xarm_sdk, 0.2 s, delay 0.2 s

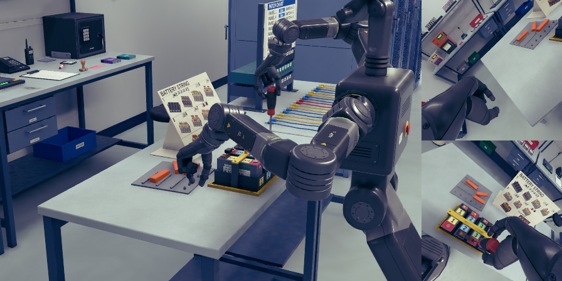R 381 -223 308, -31 1 -95, 95 -2 -31, 38, tips 15 20 125, 24 73 125, 7 73 125, -10 40 62, -22 40 55. L 365 371 201, 0 0 -100, -99 17 0, 6, tips 16 -32 124, 16 -62 126, 6 -43 74, -10 -40 66, -22 -39 59. Base. Camera -306 1658 792, 42 -85 -31, -90 -44 0
right.set_servo_cartesian([381.2, -223.2, 308.1, -162.0, -0.2, 88.6])
right.set_gripper_position(335)
right.move_thumb(15.3, 20.1, 124.6)
right.move_index(24.2, 72.8, 125.1)
right.move_middle(6.5, 73.1, 125.3)
right.move_ring(-9.6, 40.2, 61.6)
right.move_little(-21.6, 40.1, 55.3)
left.set_servo_cartesian([365.4, 371.1, 201.3, 179.9, -0.2, -99.5])
left.set_gripper_position(53)
left.move_thumb(15.5, -31.9, 124.0)
left.move_index(15.9, -62.5, 125.7)
left.move_middle(6.2, -43.3, 73.9)
left.move_ring(-9.8, -40.4, 65.6)
left.move_little(-21.6, -39.3, 59.5)
base.move(0.0, 0.0, 0.0)

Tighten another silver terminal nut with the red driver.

right.set_servo_cartesian([378.9, -222.9, 307.5, -162.3, 0.0, 141.4])
right.set_gripper_position(339)
right.move_thumb(15.5, 20.2, 124.6)
right.move_index(24.2, 72.3, 125.2)
right.move_middle(6.5, 73.9, 125.3)
right.move_ring(-9.5, 40.1, 64.2)
right.move_little(-20.8, 39.0, 59.5)
left.set_servo_cartesian([365.7, 371.2, 201.2, 179.9, -0.2, -99.5])
left.set_gripper_position(55)
left.move_thumb(15.4, -31.7, 124.0)
left.move_index(15.8, -62.4, 125.7)
left.move_middle(6.1, -43.3, 74.0)
left.move_little(-21.1, -39.4, 58.8)
base.move(0.1, 0.1, 0.0)
